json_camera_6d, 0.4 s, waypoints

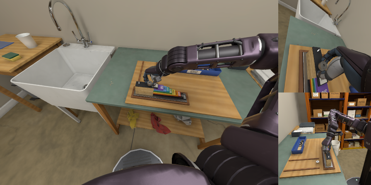R 56 -49 480, 1 62 78, -62 -61 49, 29, tips 13 18 104, 20 61 106, 6 60 105, -9 34 51, -19 34 46. Base. Camera 1305, 0 -62 -78
{"arm": {"position": [0.056, -0.049, 0.480], "rotation": [-0.781, 0.495, -0.382, -0.625, -0.606, 0.493], "gripper": 0.029, "thumb": [0.013, 0.018, 0.104], "index": [0.020, 0.061, 0.106], "middle": [0.006, 0.060, 0.105], "ring": [-0.009, 0.034, 0.051], "little": [-0.019, 0.034, 0.046]}, "base": [0.000, 0.000, 0.000]}

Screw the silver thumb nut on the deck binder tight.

{"arm": {"position": [0.056, -0.051, 0.480], "rotation": [-0.168, 0.777, -0.607, -0.986, -0.131, 0.106], "gripper": 0.029, "thumb": [0.013, 0.018, 0.104], "index": [0.020, 0.060, 0.106], "middle": [0.006, 0.059, 0.105], "ring": [-0.009, 0.034, 0.053], "little": [-0.018, 0.034, 0.047]}, "base": [0.000, 0.000, 0.000]}
